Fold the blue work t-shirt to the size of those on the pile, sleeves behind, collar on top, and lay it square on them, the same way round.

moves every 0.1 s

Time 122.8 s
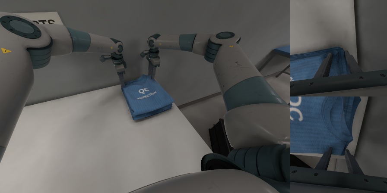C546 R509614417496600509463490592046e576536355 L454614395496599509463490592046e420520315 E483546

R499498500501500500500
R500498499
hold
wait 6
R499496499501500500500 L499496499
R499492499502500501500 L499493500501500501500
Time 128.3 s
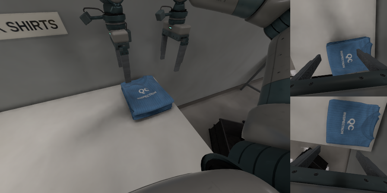C546 R528562370500600500463500593128e605509335 L473562347500600500462500593128e414477288 E483546

done
